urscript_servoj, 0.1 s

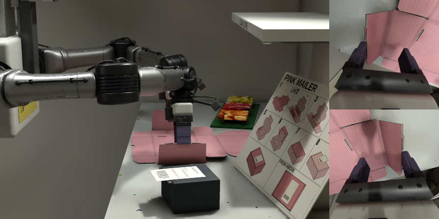R joints 96 22 -100 90 90 -95 63, 557 -100 69, 2 -23 -97, 8 -97 23, 76. L joints 92 42 -93 102 86 -99 65, 529 236 69, -2 22 -97, 9 -97 -23, 75. Torso joints 282. Base. Camera 528 -1614 502, -1 97 -22, 100 1 0
servoj([1.6825, 0.3859, -1.7422, 1.5747, 1.5657, -1.6514, 1.0957]) # right
rq_move(50) # right
servoj([1.6064, 0.7329, -1.6298, 1.7783, 1.4932, -1.7363, 1.1300]) # left
rq_move(50) # left
set_torso([0.282])
set_base([0.000, 0.000, 0.0000])

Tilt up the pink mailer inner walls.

servoj([1.6469, 0.5410, -1.6909, 1.7043, 1.5797, -1.5652, 1.0702]) # right
rq_move(54) # right
servoj([1.5683, 0.8825, -1.5818, 1.8819, 1.5188, -1.6461, 1.0813]) # left
rq_move(54) # left
set_torso([0.281])
set_base([0.000, 0.000, -0.0001])
